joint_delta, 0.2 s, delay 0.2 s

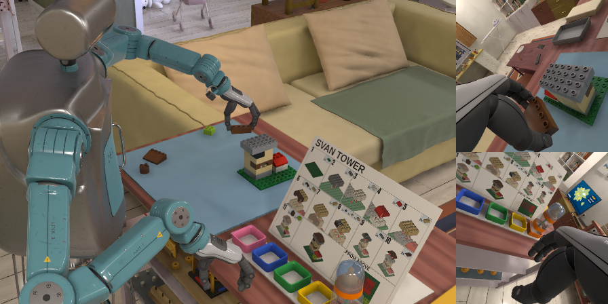R joints -3 60 -1 138 37 -77 42, 385 -321 947, 0 0 -100, 100 0 0, 57, tips 15 10 124, 21 83 125, 4 83 125. L joints 58 77 -65 110 51 -54 48, 492 403 947, 0 0 -100, -100 -10 0, 58, tips 15 -11 125, 21 -83 125, 4 -84 125. Torso joints 338. Base. Camera 308 -1316 1852, 7 86 -50, 100 -8 1

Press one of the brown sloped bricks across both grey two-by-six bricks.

R500500500500500500500501t500499500i500500500m500500500 L533473508431667547220485t502472495i499518498m500507499 B500500500
